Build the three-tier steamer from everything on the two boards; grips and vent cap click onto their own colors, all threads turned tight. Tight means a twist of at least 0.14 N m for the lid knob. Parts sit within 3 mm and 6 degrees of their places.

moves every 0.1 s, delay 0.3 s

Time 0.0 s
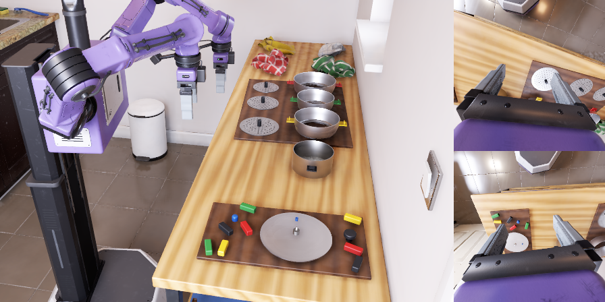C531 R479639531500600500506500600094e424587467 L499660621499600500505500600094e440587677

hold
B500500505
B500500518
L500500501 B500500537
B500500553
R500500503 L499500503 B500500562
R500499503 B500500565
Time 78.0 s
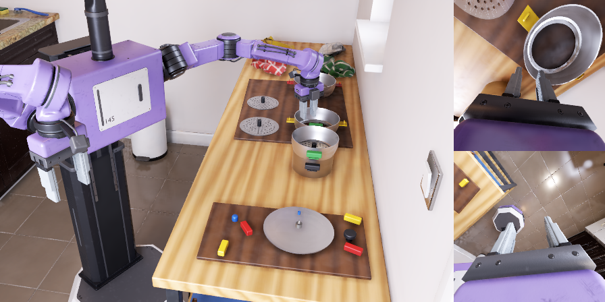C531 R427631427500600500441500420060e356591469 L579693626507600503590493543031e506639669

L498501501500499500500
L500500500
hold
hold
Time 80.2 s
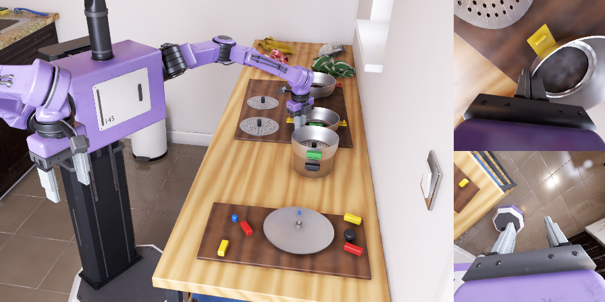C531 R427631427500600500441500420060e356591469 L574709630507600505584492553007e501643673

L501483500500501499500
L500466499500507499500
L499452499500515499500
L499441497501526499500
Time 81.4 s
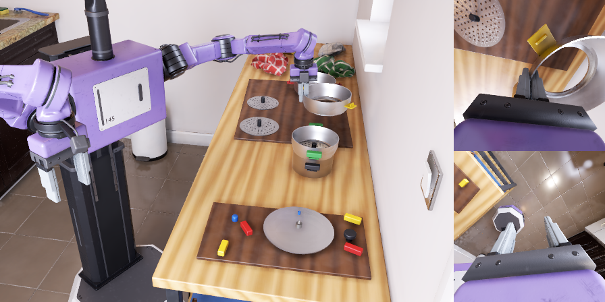C531 R427631427500600500441500420060e356591469 L574672626507600498598493479007e503640672

L492492452500541499500
L491504448500538499500
L490511449499533499500
L492511459499524499500
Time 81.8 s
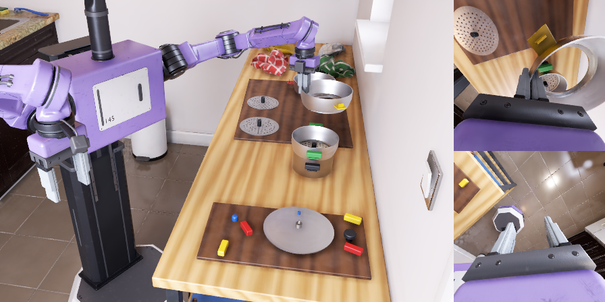C531 R427631427500600500441500420060e356591469 L572664615505600495579493439007e506636669

L494507471499515499500
L497503484
hold
hold
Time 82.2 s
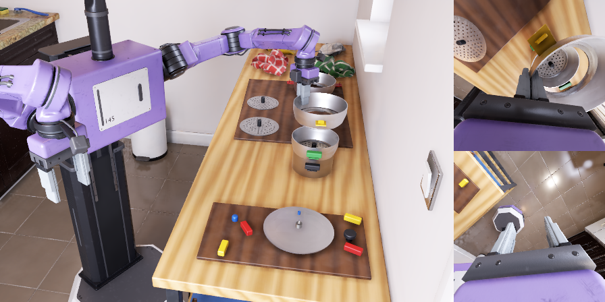C531 R427631427500600500441500420060e356591469 L569667599503600494551493414007e511631663

hold
L499506500
L498515500
L498524500
L499527500
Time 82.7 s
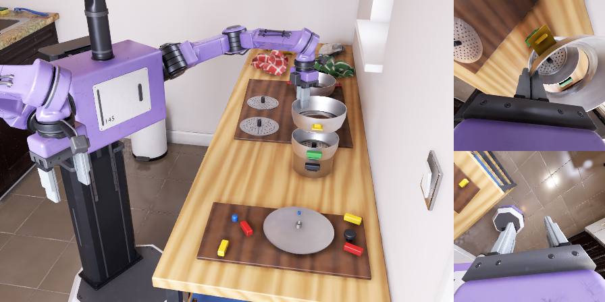C531 R427631427500600500441500420060e356591469 L569668596503600494548493412007e512630662

L499526500499499500500
L499522500
L499516500
L499511500
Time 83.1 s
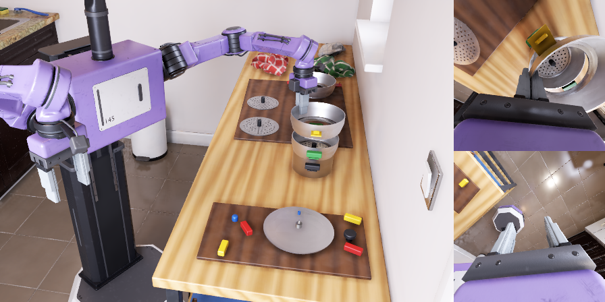C531 R427631427500600500441500420060e356591469 L568676596503600494548493413007e512632663

hold
L500501500
hold
hold
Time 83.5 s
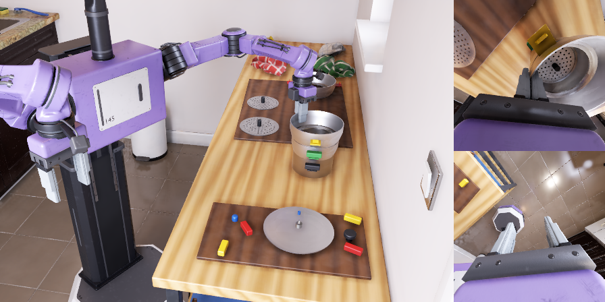C531 R427631427500600500441500420060e356591469 L568682596503600494549493413007e511632663

L500501499500500500518
hold
hold
L500500500
L500495501
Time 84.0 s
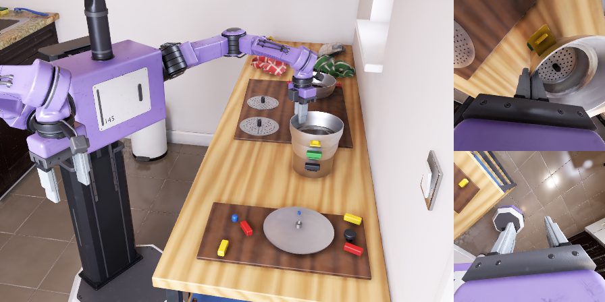C531 R427631427500600500441500420060e356591469 L568683596503600494549493413019e511632663

L499487501
L499474502
L498460504
L497455510
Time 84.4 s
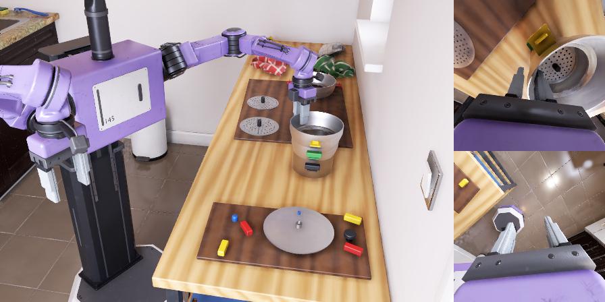C531 R427631427500600500441500420060e356591469 L568682596503600494549493413025e511632663

L494460519
L491472533501499500509
L488486549501498501500
L486498561501498501500
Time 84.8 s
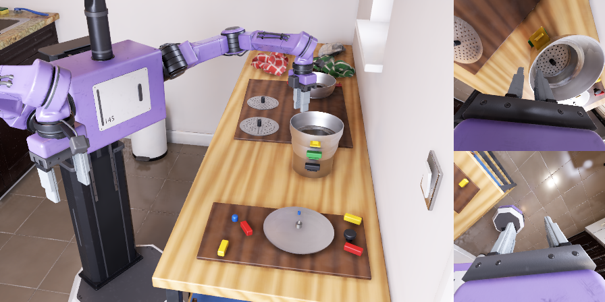C531 R427631427500600500441500420060e356591469 L567668599503600493549493413025e511632664

L485509567501498501500
L485517567502498501500
L485522566502497501500
L484525565502497501500e460529519
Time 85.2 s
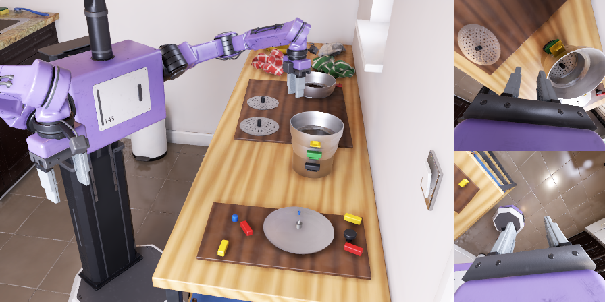C531 R427631427500600500441500420060e356591469 L564664615503600494550493414034e505638670

L484527565502497502500e459520518
L484529565502497502500e459516516
L485530565502497501500e460511514
L485531564502497501500
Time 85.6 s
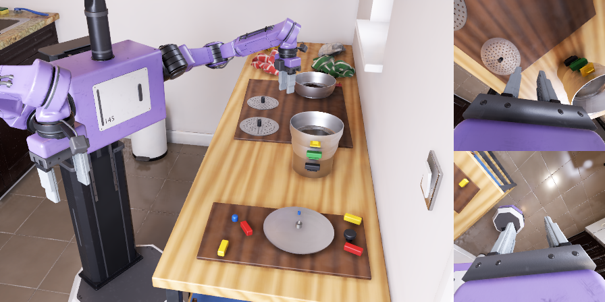C531 R427631427500600500441500420060e356591469 L558673640503600495553494415034e489652679

L485531563502497501500e466515506
L485531562502497501500e470516503
L486532562501497501500e474517500
L486532562501497501500e477514500
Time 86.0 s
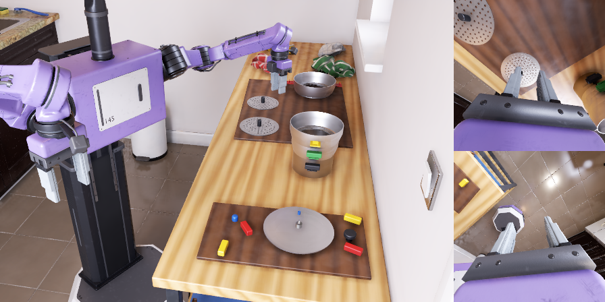C531 R427631427500600500441500420060e356591469 L554682659502600497556496417034e479655682

L486532562e481515498
L486530560502498500500e486517495
L486528558e492519493
L488523550e497516493
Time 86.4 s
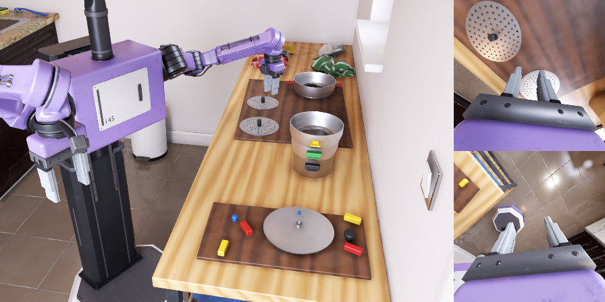C531 R427631427500600500441500420060e356591469 L549692680501600497559497419034e469661683

R500500500 L491517538501499501500e500512494
L495510524
L498504511
hold
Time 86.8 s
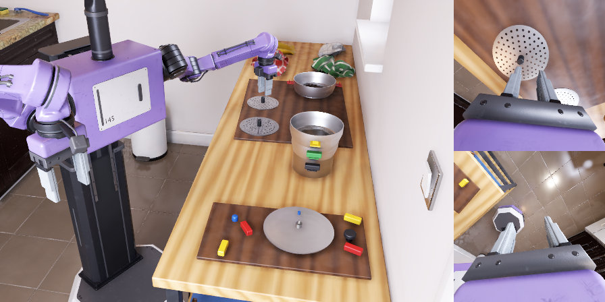C531 R427631427500600500441500420060e356591469 L545702701500600498560498420034e466668681

L500499501
hold
hold
L501508500
L502517500501500500500
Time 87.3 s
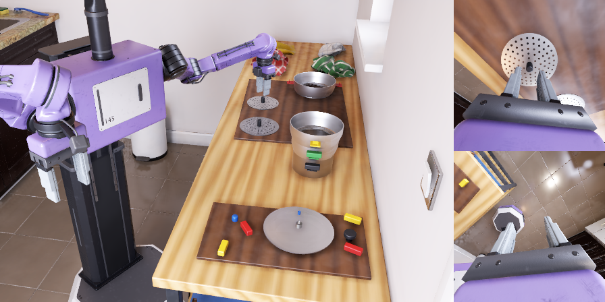C531 R427631427500600500441500420060e356591469 L544703704500600499560499420034e466668680

L501523500
L501524500
L500520500
L500515500e500510494
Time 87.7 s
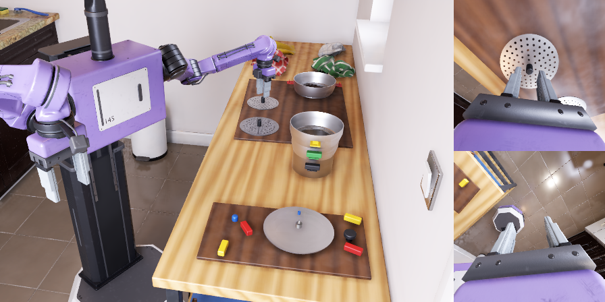C531 R427631427500600500441500420060e356591469 L545707704500600499560500420034e466669680

Le500507496
hold
hold
L500500500500500500466
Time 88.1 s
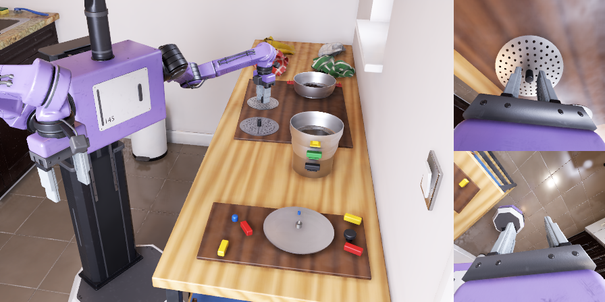C531 R427631427500600500441500420060e356591469 L545713704500600500560500420034e466673678

hold
hold
hold
hold
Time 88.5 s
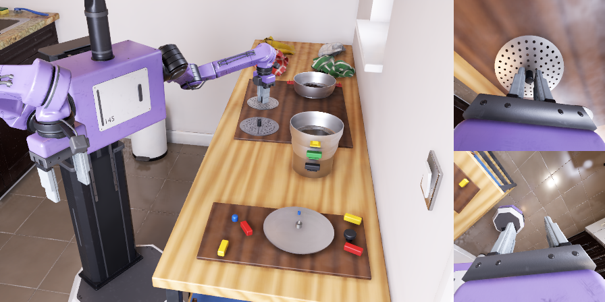C531 R427631427500600500441500420060e356591469 L545714704500600500560500420015e466673678

hold
L500493500
L500484499
L502470492
L504460483e501482509
L508454470
L512453459500500500500
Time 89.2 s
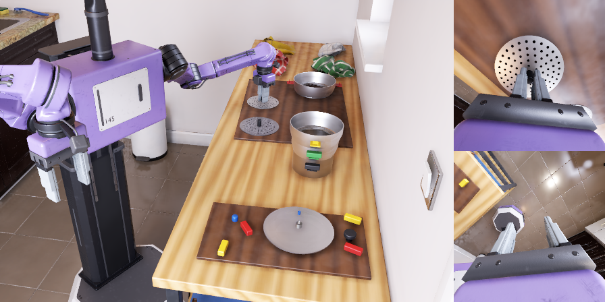C531 R427631427500600500441500420060e356591469 L545711704500600500560500420015e466671679

L514457449500500500500
L515461444
L516465441
L516467439499499500500
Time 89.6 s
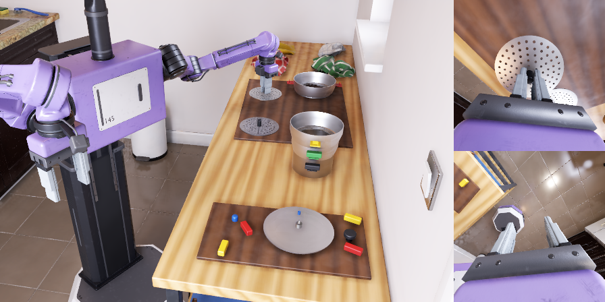C531 R427631427500600500441500420060e356591469 L547698696500600500560500420015e467665682

L517470438e527475500
L517472437
L518474436
L517476436
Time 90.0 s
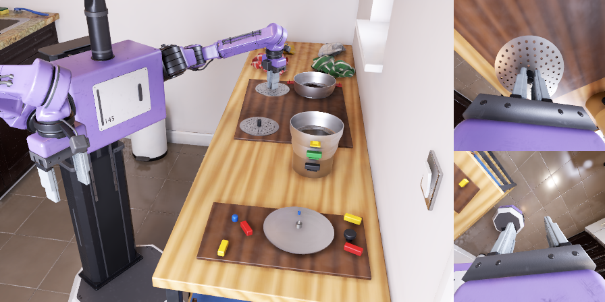C531 R427631427500600500441500420060e356591469 L552685676500600500561500420015e472654685

L517478435500499500500
L517480435
L518482435
L518484434
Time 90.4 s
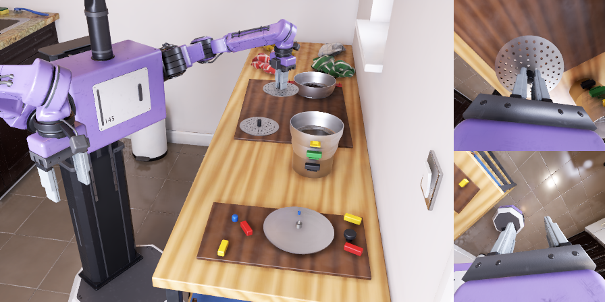C531 R427631427500600500441500420060e356591469 L559675652500600500561500421015e486644682

L518486434499499500500
L518488434
L518490434
L518492433
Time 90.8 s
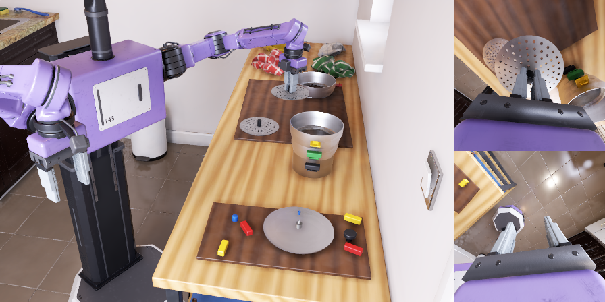C531 R427631427500600500441500420060e356591469 L564670632500600501562501422015e497638676

L518495433
L518499433
L518503436
L516506441
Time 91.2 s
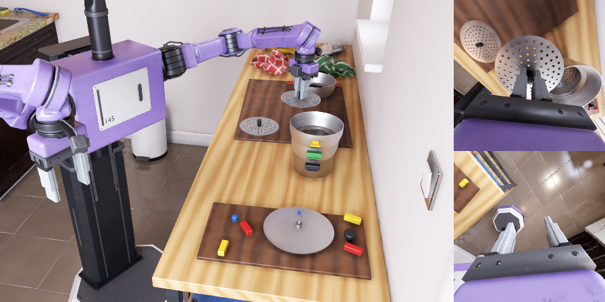C531 R427631427500600500441500420060e356591469 L571666606499600500563501422015e514631660

L513507453
L510507466499499499500
L506504482
hold
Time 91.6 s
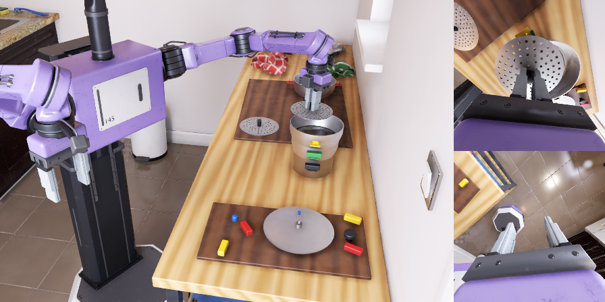C531 R427631427500600500441500420060e356591469 L576667585499600501563501422015e522627645

hold
L500500501
hold
hold
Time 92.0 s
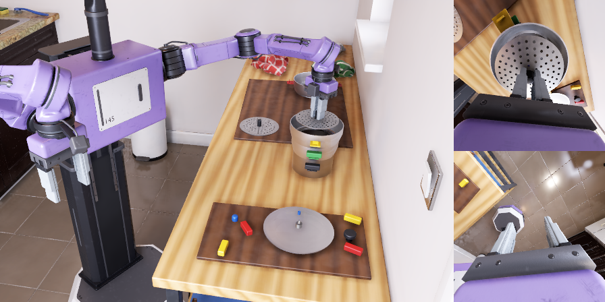C531 R427631427500600500441500420060e356591469 L578669578500600500564500423015e524627641

L500509501
L500519501
L500530501e501512502
L500534500
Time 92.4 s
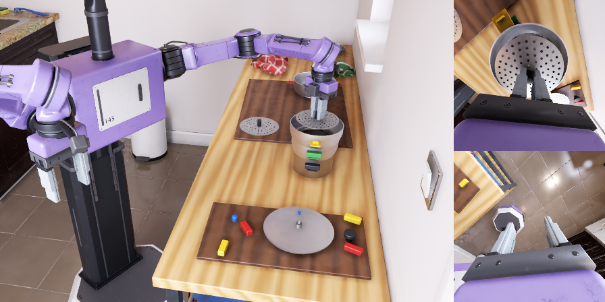C531 R427631427500600500441500420060e356591469 L578669578500600500564500423015e524627641

L500533501
L500528501500500500500
L500520500
L499514500
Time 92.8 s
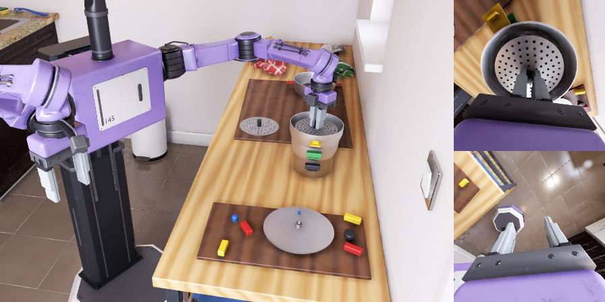C531 R427631427500600500441500420060e356591469 L578680578500600500564500423015e524631642

L500508500
hold
L500501500
hold
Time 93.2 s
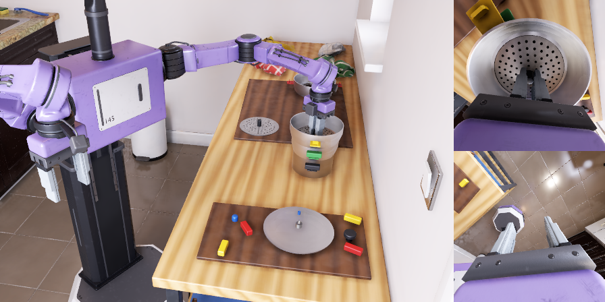C531 R427631427500600500441500420060e356591469 L578686578500600500563500423015e524632642

hold
L500501500500500500519
hold
hold
hold
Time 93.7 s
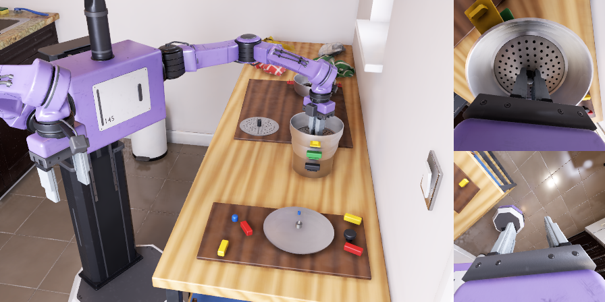C531 R427631427500600500441500420060e356591469 L578686578500600500563500423021e524632642

L500495500
L499487500
L500473500
L500458500
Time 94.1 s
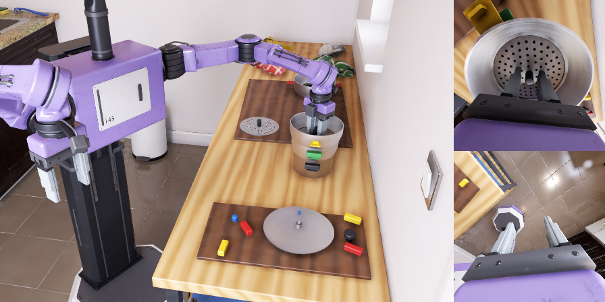C531 R427631427500600500441500420060e356591469 L578686578500600500563500423034e524632642

L498453498500501500500
L495459494501502500500
L487470483501504500526e502492491
L477480469501506499500e505494485
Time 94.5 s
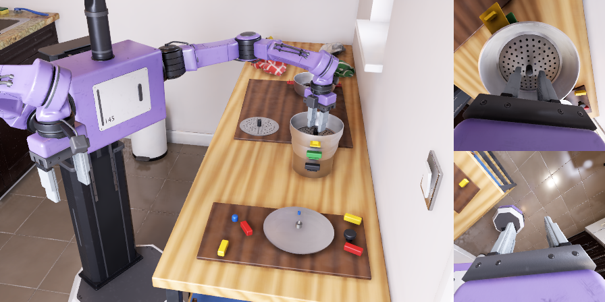C531 R427631427500600500441500420060e356591469 L578675578500600500563500422034e524629642

L468489457501508499500e505496483
L462498449501510498500
L459505446501512498500
L459511445501513498500
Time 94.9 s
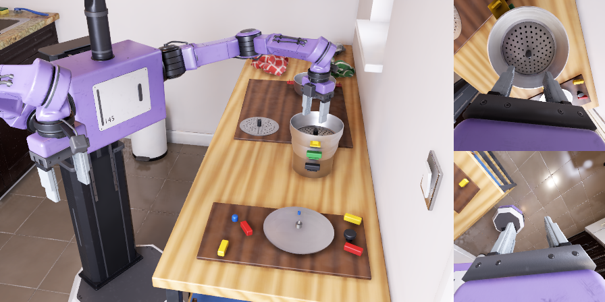C531 R427631427500600500441500420060e356591469 L572666570501600501558500419060e525626638

L459514445501514498500e506499468
L460517446501515498500e506503464
L460518446501516498500e505506461
L459519446501517498500
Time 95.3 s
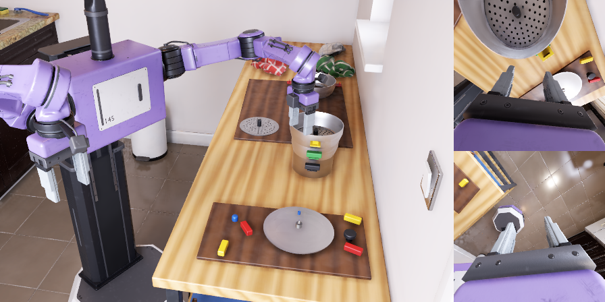C531 R427631427500600500441500420060e356591469 L559668553503600502547500412060e526625631

L459521446500517497500
L460522447500517497500
L461523447500517497500e496509453
L461523447500517497500e494514452
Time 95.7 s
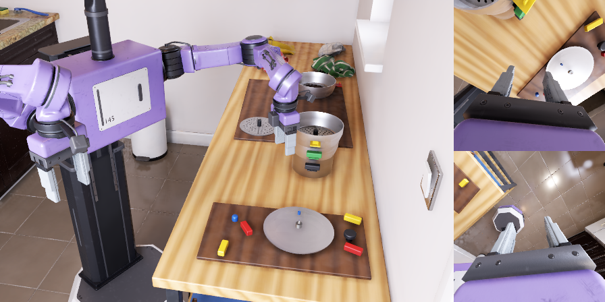C531 R427631427500600500441500420060e356591469 L545674535506600503530501405060e528626618

L461524447500517497500
L461524447500517497500
L461526447499516497500e483514450
L461526447499515497500e480518451
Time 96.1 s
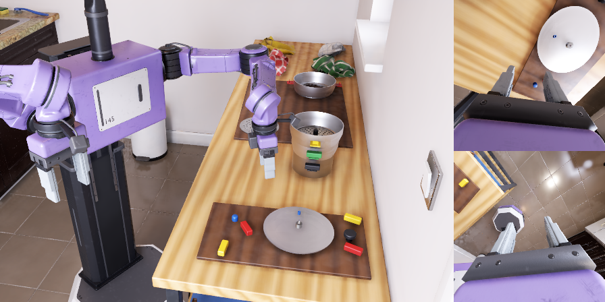C531 R427631427500600500441500420060e356591469 L530683514511599502507501400060e526629597

L462526447499514497500e475520452
L462526447499513498500
L463527449499512498500
L464526451499510498500
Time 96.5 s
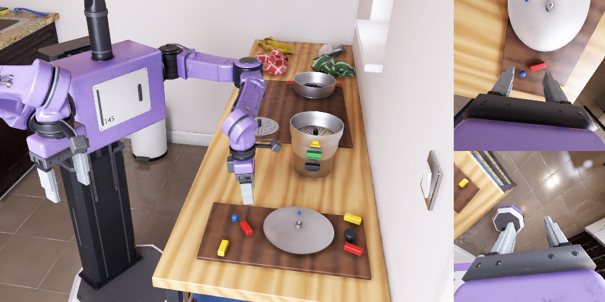C531 R427631427500600500441500420060e356591469 L516692496514599500489501401060e519635580

L469523458498508498500e465516463
L477517468498506499500
L486512480499503499500
L494505490
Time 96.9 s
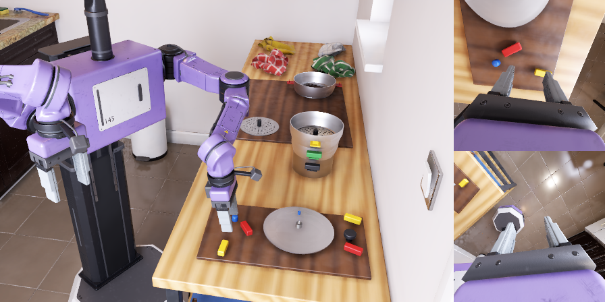C531 R427631427500600500441500420060e356591469 L505700481516599498477501403060e510639567

hold
hold
L501500500
hold
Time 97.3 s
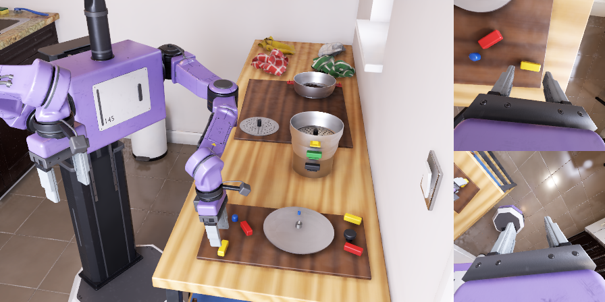C531 R427631427500600500441500420060e356591469 L499704474517599496474501404060e501642559

L501501500
L503508499
L505516498499500500500
L505522498
L505523498
L503519499
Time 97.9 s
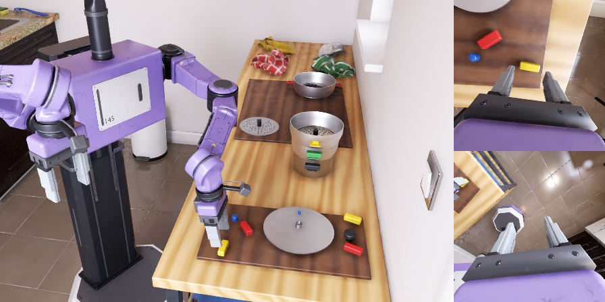C531 R427631427500600500441500420060e356591469 L500706474517598496474501404060e500643559

L502514500
L501507500
hold
hold
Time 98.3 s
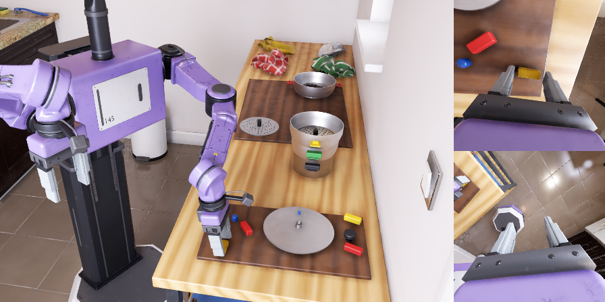C531 R427631427500600500441500420060e356591469 L502712473517598495474500403060e499646559

L500500500500500500460
L500500500500500500460
L500500500500500500460
L500500500500500500490
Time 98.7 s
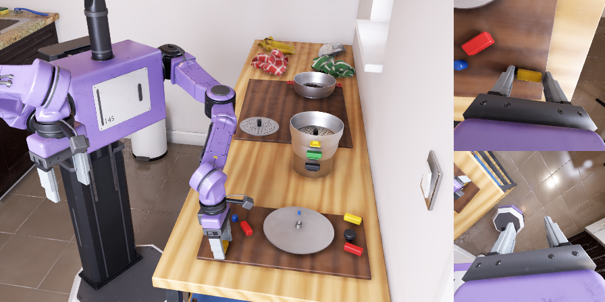C531 R427631427500600500441500420060e356591469 L502714473517598495474500404054e499646559

L500500500500500500490
L500500500500500500490
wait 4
L500493501e502501501
L501486501
L505480506500498500500
L511478512500495500500
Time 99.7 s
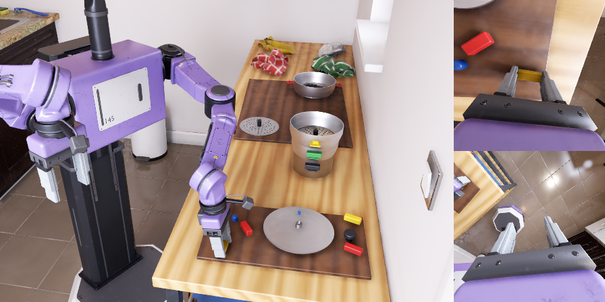C531 R427631427500600500441500420060e356591469 L502714473517598495474500404047e499646559

L522473524500489500500
L532468535500484501500e533480529
L540464543500478501500e536479537
L543464547501474501500e533478538
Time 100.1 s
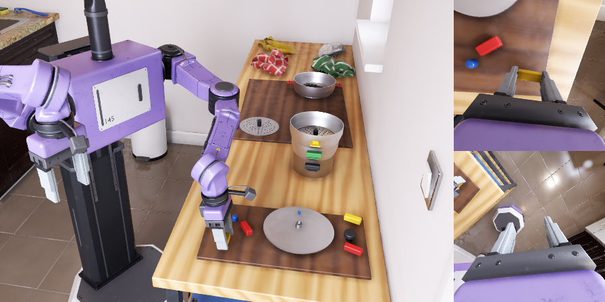C531 R427631427500600500441500420060e356591469 L504708476517598495477500403047e502644561

L543466548501470500500e527477537
L543467549501467500500e523474536
L543468549501465500500e520477537
L544468549501464501500
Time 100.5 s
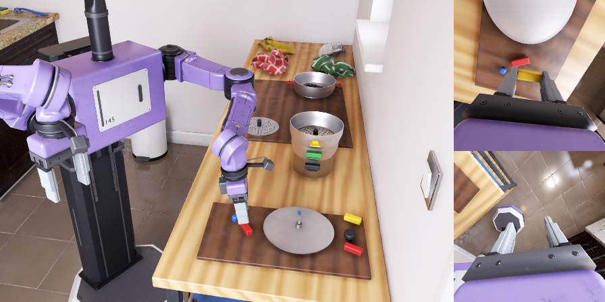C531 R427631427500600500440500420060e356592469 L517696490517599499503499400047e514637572

L544470550501463501500
L545471551501463501500
L545472551500463500500e509480536
L544473550500463500500e507484534
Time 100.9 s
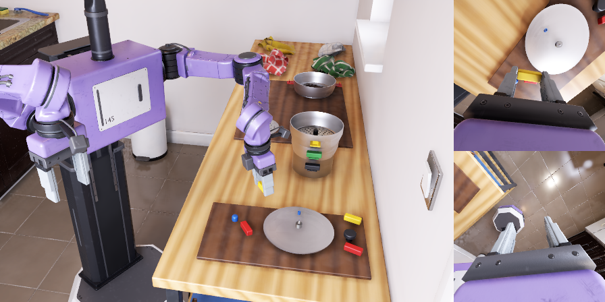C531 R427631427500600500441500420060e356591469 L534684508515599508547500412047e522627588

L545475551501465500500e505487532
L545476551501467500500e504488529
L546479551501470500500e502490529
L546483551500472500500e502493526
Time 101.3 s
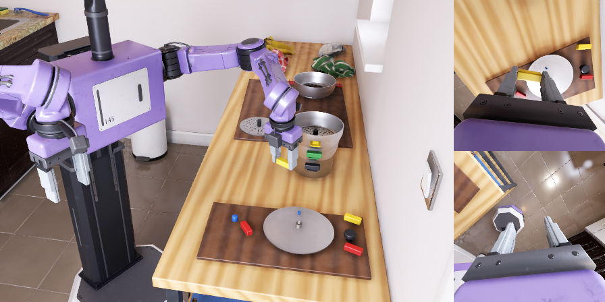C531 R427631427500600500441500420060e356591469 L547676523511599512577499436047e525622597

L544490549500477500500e502497523
L539496544500482500500e502501520
L528501531501488500500
L517503518
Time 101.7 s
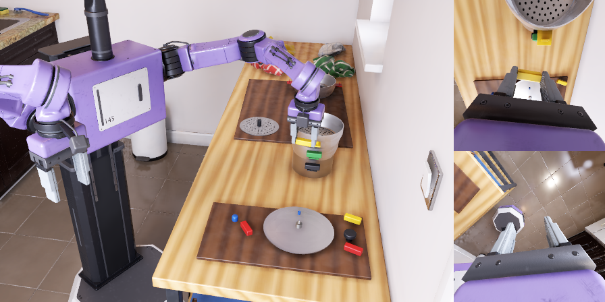C531 R427631427500600500441500420060e356591469 L565668542505599516595500470047e526618609

L507503508
L502502503500499500500
hold
hold
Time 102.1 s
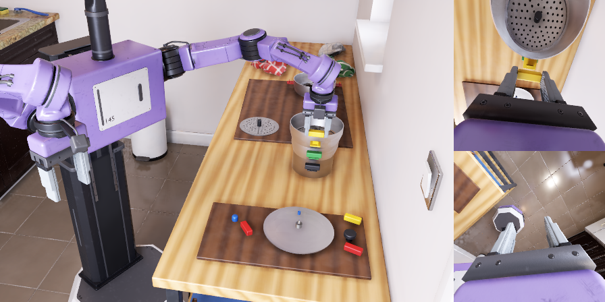C531 R427631427500600500441500420060e356591469 L573669550503598517598500480047e527619612

hold
hold
hold
L500502502
